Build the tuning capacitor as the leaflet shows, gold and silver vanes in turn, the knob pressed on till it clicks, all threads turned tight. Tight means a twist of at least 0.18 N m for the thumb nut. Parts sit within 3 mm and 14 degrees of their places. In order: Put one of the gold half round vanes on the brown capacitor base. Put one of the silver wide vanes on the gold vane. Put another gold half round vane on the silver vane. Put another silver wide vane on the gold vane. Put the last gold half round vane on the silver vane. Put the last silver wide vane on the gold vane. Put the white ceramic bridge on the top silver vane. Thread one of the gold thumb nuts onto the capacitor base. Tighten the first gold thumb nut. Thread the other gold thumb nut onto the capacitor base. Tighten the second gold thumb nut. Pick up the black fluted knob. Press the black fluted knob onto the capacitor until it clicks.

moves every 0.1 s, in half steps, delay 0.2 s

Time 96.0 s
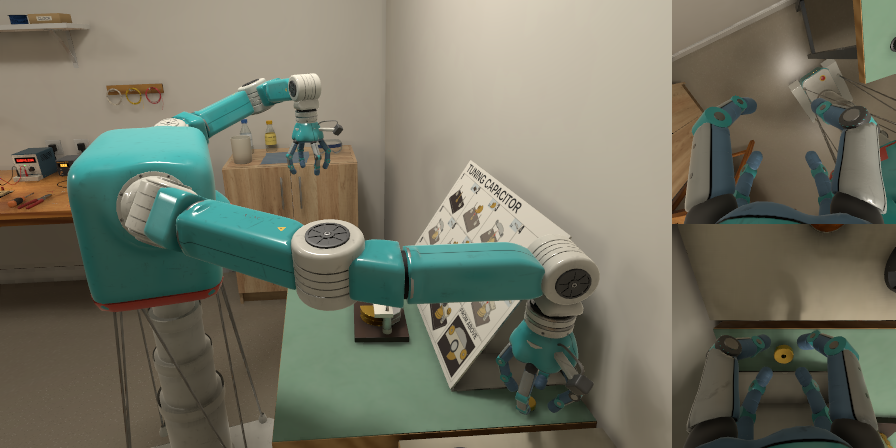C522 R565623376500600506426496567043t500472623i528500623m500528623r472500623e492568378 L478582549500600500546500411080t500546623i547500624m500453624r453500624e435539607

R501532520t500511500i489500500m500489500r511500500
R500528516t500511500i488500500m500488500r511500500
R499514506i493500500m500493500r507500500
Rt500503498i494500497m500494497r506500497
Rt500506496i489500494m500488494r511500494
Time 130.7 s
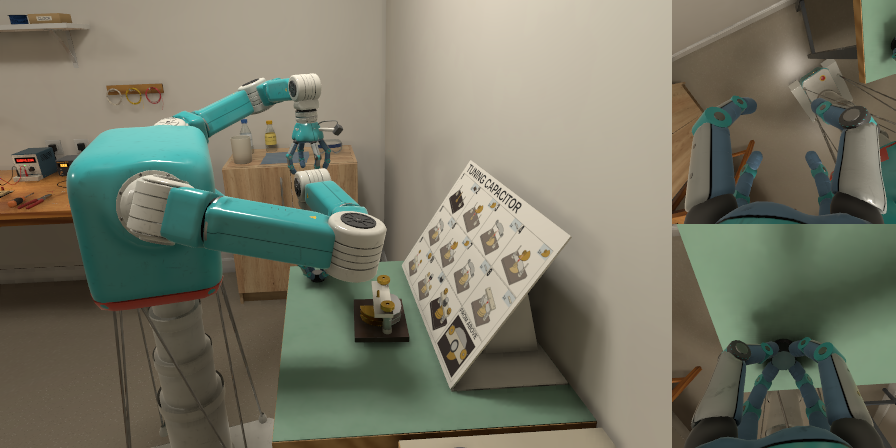C522 R481626481500600500428500431020t500483622i517500623m500516623r483500622e502577410 L478582549500600500546500411080t500546623i547500624m500453624r453500624e435539607

R552452405
R558452393
R563452389501502502500
R563454389
R559454397
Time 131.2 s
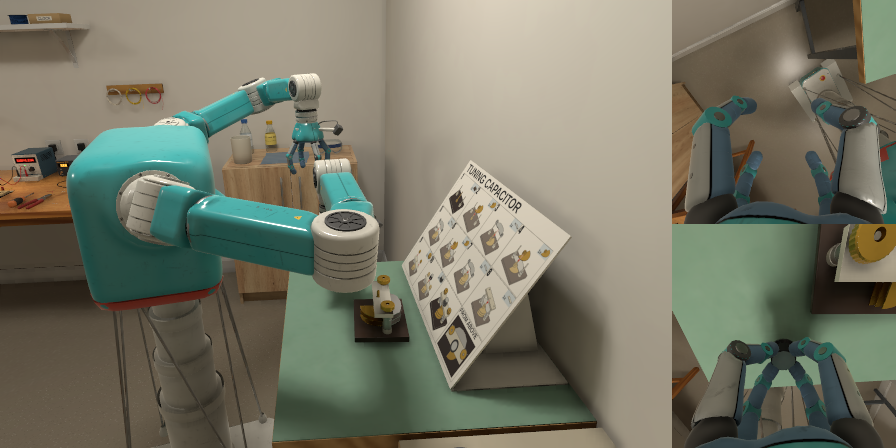C522 R495615459500600500428500431020t500483622i517500623m500516623r483500622e498568389 L478582549500600500546500411080t500546623i547500624m500453624r453500624e435539607

R552458411
R534470440
R518484468
R506492488
hold
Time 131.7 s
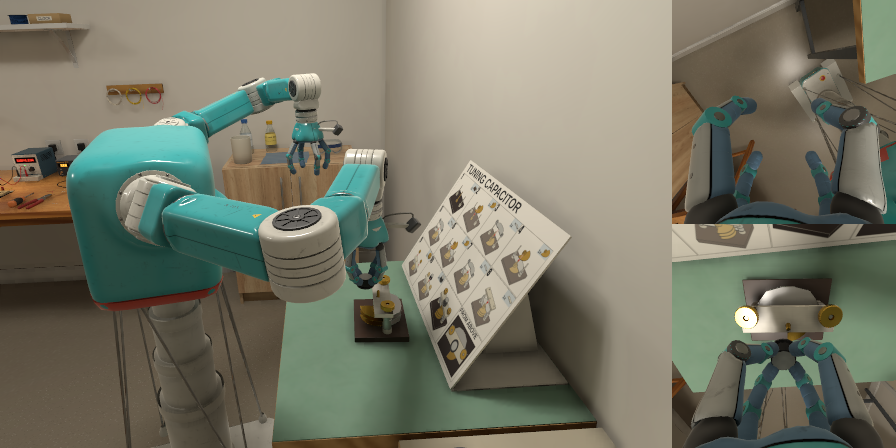C522 R508606437499600500427500432020t500483622i517500623m500516623r483500622e485558368 L477582549500600500546500411080t500546623i547500624m500453624r453500624e435539607

hold
hold
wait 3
R510500500500500497500
R520504499
R522506498
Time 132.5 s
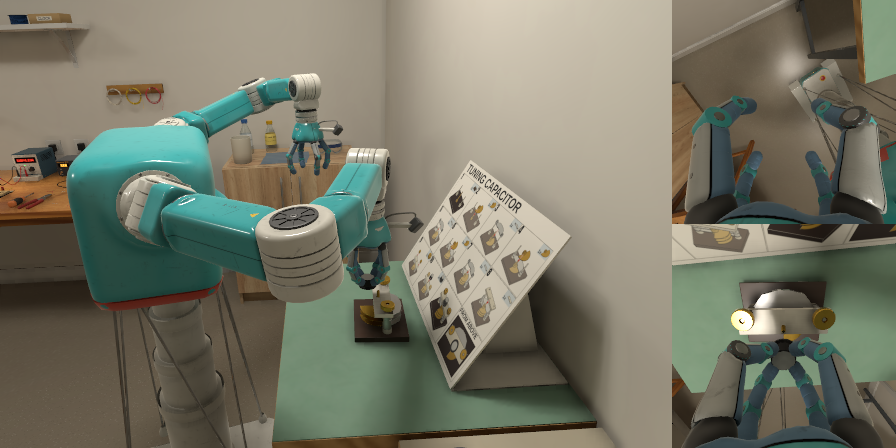C522 R509605436499600500427499432020t500483622i517500623m500516623r483500622e484557367 L478582549500600500546500411080t500546623i547500624m500453624r453500624e435539607

R519506498
R512504498
R503506500
R500510500
R497514500
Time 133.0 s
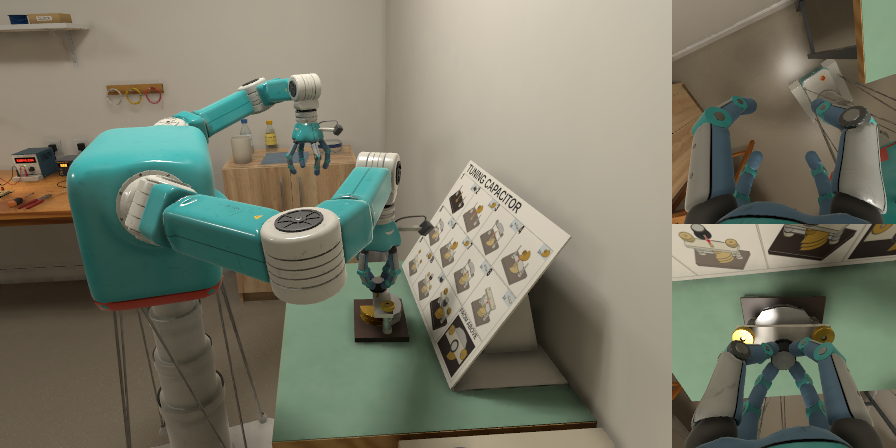C522 R514607436500600500427500432020t500483622i517500623m500516623r483500622e485559368 L478582549500600500546500411080t500546623i547500624m500453624r453500624e435539607

R497510500
hold
hold
hold
R499500498
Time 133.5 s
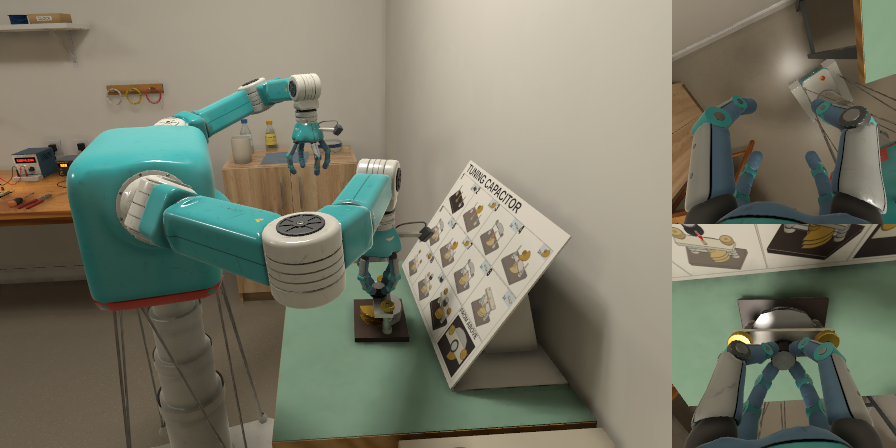C522 R514610436500600500427500432020t500483622i517500623m500516623r483500622e486560368 L478582549500600500546500411080t500546623i547500624m500453624r453500624e435539607

R499504498
R499508498
R497512500
R499516498
R499520498
R499522498
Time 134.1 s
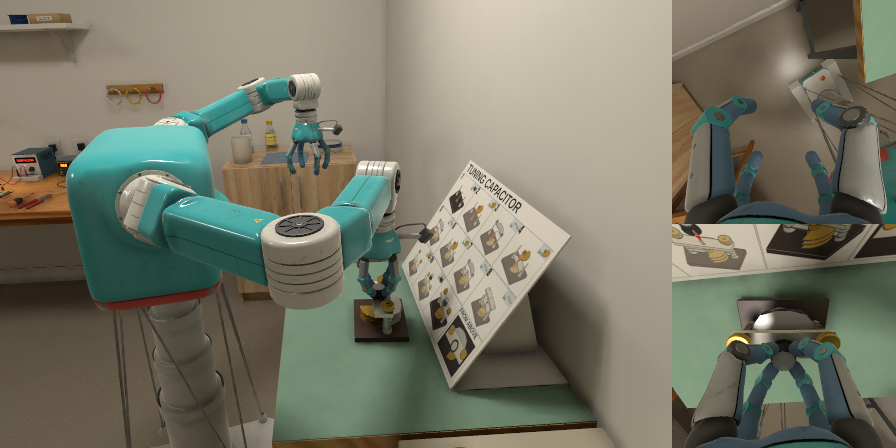C522 R514611436501600500427501432020t500483622i517500622m500516623r483500622e485560368 L477582549500600500546500411080t500546623i547500624m500453624r453500624e435539607

R499522498
hold
R499522498
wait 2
R499526498
R499530498
R499532498
R499534498
hold
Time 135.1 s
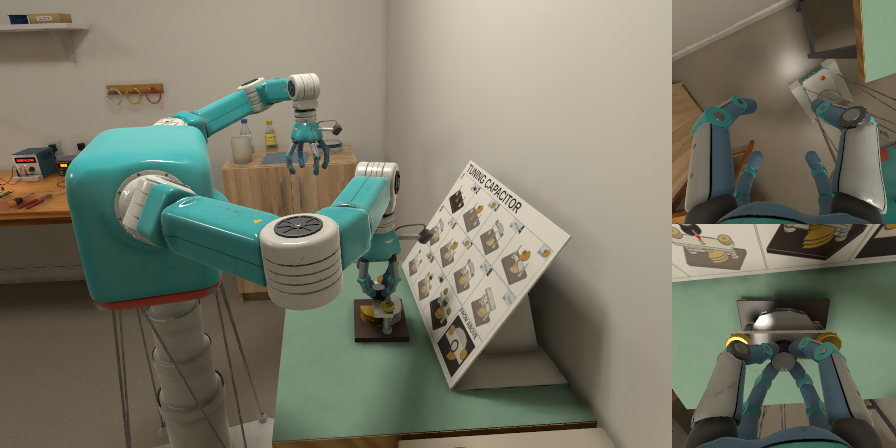C522 R514611436502600500427501432020t500483622i516500622m500516622r483500622e485561368 L477582549500600500546500411080t500546623i547500624m500453624r453500624e435539607

hold
R499516498
R499502498
R499494498
R499488498
R499488498
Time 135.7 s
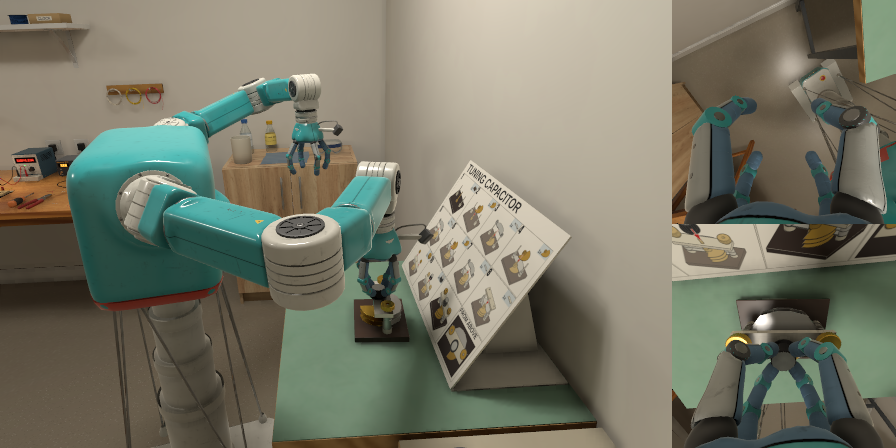C522 R514611436501600500427501432020t500483622i516500622m500516622r483500621e485561368 L477582549500600500546500411080t500546623i547500624m500453624r453500624e435539607

hold
hold
hold
R498490501t500517491i474500484m500474484r525500485
Rt500505498i492500497m500491497r508500497
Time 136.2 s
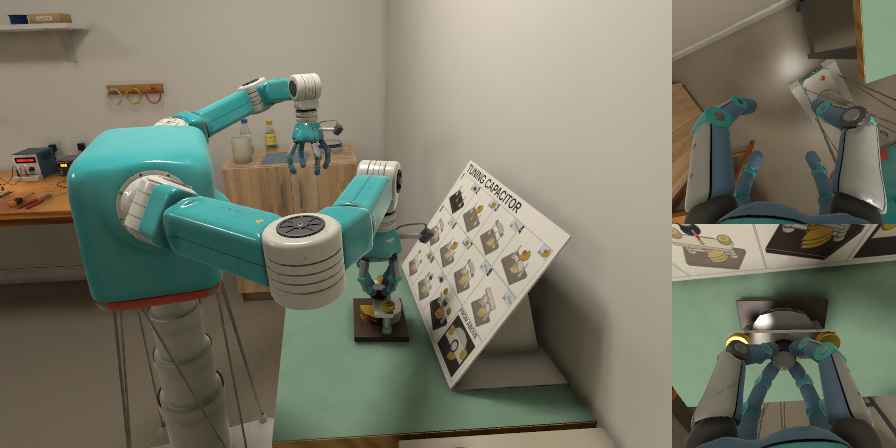C522 R514610436500600500427500432020t500483622i517500622m500516622r483500622e485560368 L478582549500600500546500411080t500546623i547500624m500453624r453500624e435539607

R498488501t500499500i501500500m500501500r499500500
R497486500t500498500i502500500m500502500r498500500
R495480497t500497499i502500499m500503499r497500499
R491476489t500496500i505500500m500504499r497500499
R475464461500498500500t500489501i512500500m500512500r489500500
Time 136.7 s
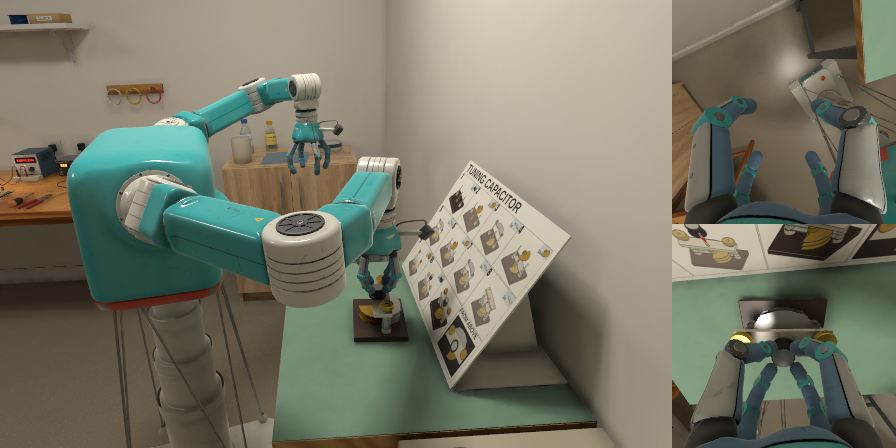C522 R514608436501600500427501432025t500481622i518500623m500519623r480500623e485560368 L478582549500600500546500411080t500546623i547500624m500453624r453500624e435539607

R454450429i511500500r490500501
R436446403501496502500r492500501
R429452391501494502500t500497500i504500500m500504500
R430468392500494500500
R440482405
